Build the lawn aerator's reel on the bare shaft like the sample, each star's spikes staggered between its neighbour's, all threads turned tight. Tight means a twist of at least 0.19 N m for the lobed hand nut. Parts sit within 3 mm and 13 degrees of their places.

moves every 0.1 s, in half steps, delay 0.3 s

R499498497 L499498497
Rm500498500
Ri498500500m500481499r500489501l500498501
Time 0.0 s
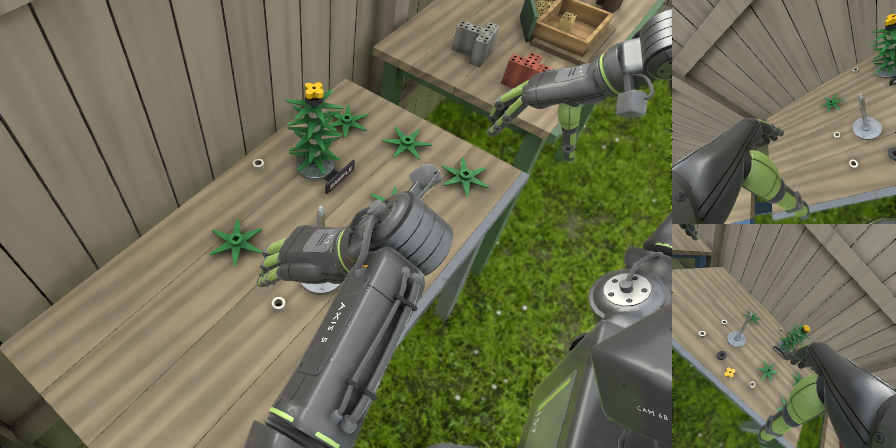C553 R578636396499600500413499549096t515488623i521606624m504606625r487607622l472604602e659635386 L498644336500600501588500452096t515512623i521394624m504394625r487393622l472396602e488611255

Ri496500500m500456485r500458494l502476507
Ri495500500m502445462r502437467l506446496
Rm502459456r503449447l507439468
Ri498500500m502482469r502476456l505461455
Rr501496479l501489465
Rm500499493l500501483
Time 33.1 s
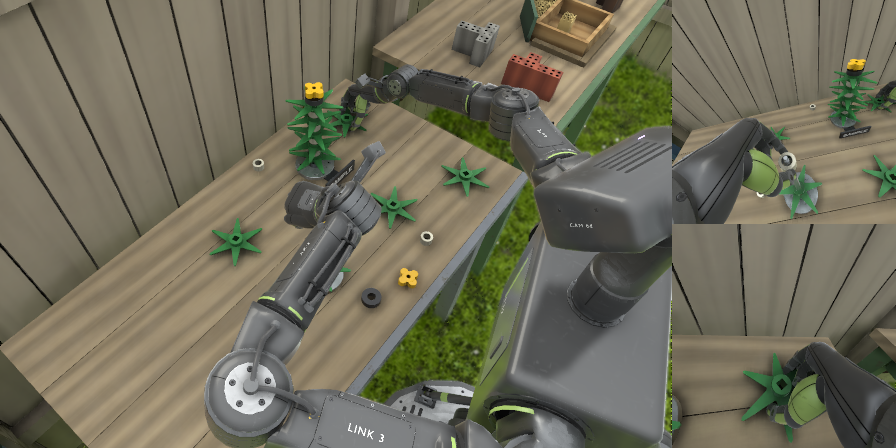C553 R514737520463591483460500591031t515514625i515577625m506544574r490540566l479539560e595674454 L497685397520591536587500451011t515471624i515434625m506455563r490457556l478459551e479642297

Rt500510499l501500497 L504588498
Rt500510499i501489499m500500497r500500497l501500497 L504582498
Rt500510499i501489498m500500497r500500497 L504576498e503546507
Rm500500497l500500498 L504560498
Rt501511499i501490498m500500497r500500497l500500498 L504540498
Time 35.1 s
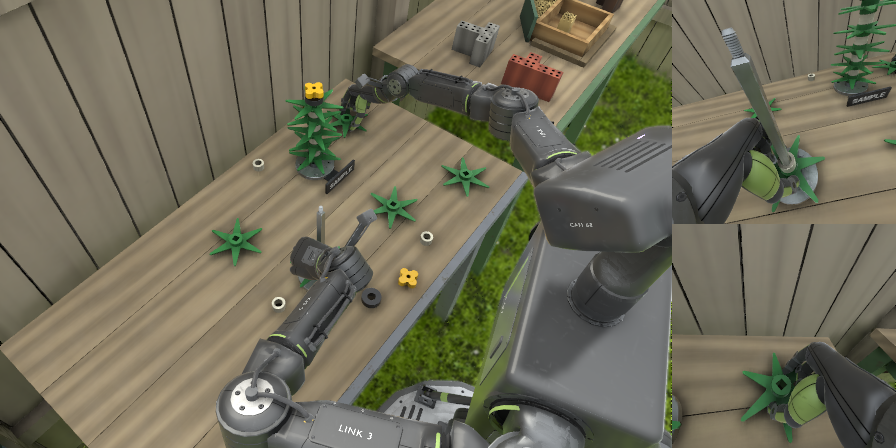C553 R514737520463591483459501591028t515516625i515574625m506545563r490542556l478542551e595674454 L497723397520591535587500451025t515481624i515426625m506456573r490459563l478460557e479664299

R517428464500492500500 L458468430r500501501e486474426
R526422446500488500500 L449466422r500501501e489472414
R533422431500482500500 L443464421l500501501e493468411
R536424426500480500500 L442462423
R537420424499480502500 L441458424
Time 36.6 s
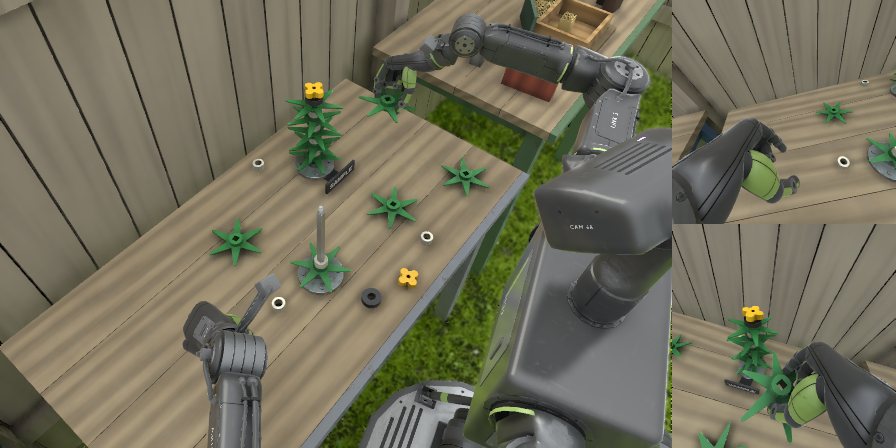C553 R534685477472592471428500570028t515516625i515574625m506545563r490542556l478542551e636651447 L459696345520591536587500451024t515481624i515426625m506457574r490460566l479461560e484647241

R464460401500472500500 L467480459
R449476403500474500500 L479486473
R438488409498476499500 L490492485
R431498414498478499500
R425506419499480502500 L499498497
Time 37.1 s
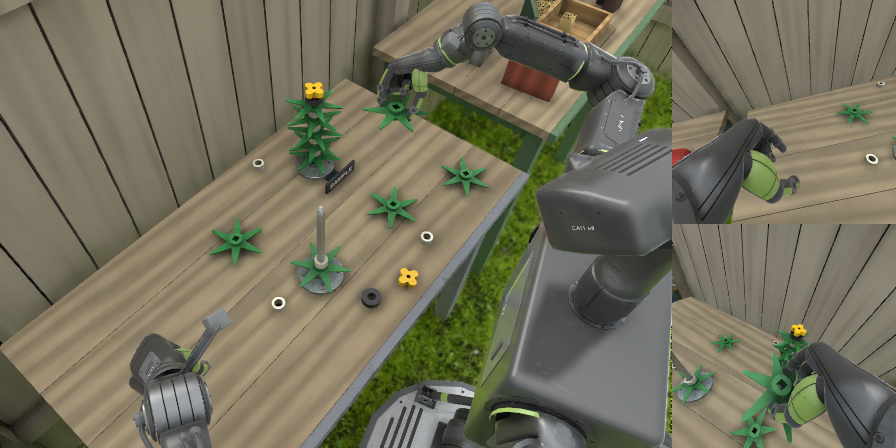C553 R533671452479592466414500552028t515516625i515574625m506545563r490542556l478542551e636652448 L446688329520591536587500451024t515481624i515426625m506457574r490460566l479461560e491646231

R422510420499480502500
R422512420500480500500e399514516
R423510423500482500500
R432508431499484502500
R444508442499486502500
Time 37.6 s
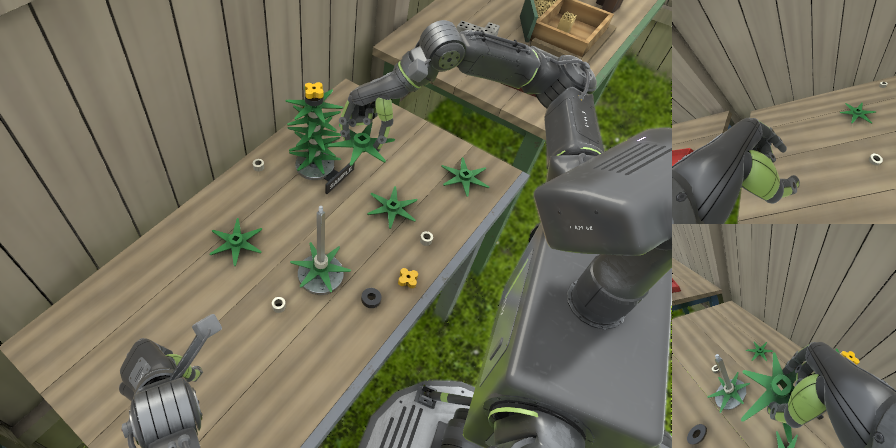C553 R514672429487591461406500533028t515516625i515574625m506545563r490542556l478542551e612657456 L445688327520591536587500451024t515481624i515426625m506457574r490460566l479461560e491646230

R459506456501488503500
R474502473
R488498486500498500500
hold
R501498498
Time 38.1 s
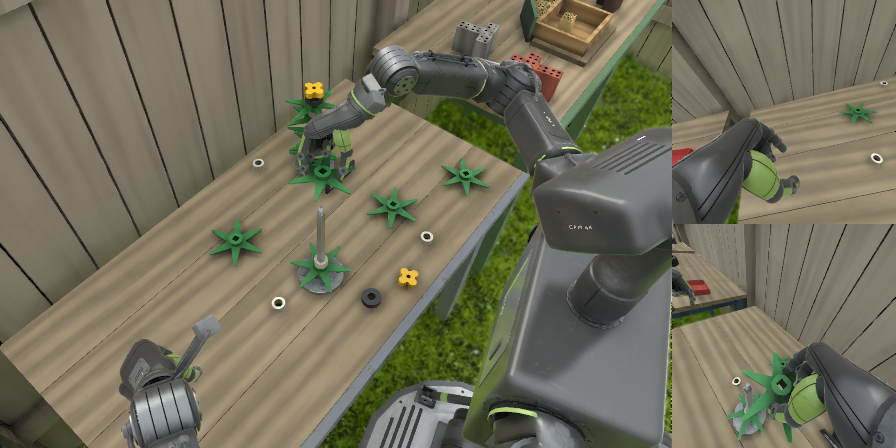C553 R496675411493591460402500518028t515516625i515574625m506545563r490542556l478542551e588660455 L445688327520591536587500451024t515481624i515426625m506457574r490460566l479461560e491646230

hold
hold
R503496499
hold
hold
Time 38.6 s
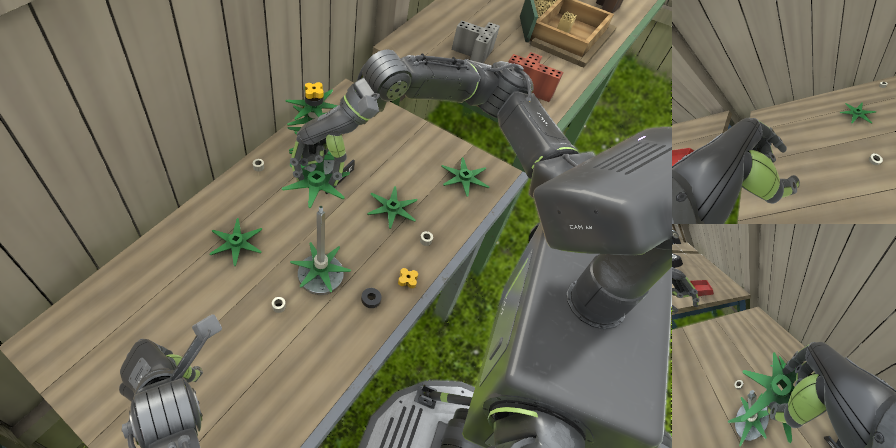C553 R494675410493591460402500518028t515516625i515574625m506545563r490542556l478542551e586660455 L445688327520591536587500451024t515481624i515426625m506457574r490460566l479461560e491646230

hold
R503496502 L504498500
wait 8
R503498490502498501500
R505498477503498499500
R507500462504500498500
R508504451505500496500
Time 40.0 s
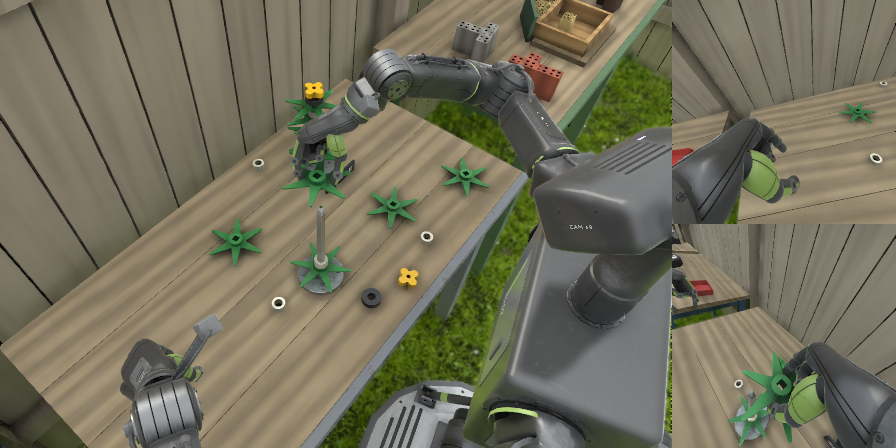C553 R495675409493591460401500517028t515516625i515574625m506545563r490542556l478542551e586660455 L445688327520591536587500451024t515481624i515426625m506457574r490460566l479461560e491646230

R508508456505498496500
R506510471504498498500
R504514486
R505518496e506502501
R503520499
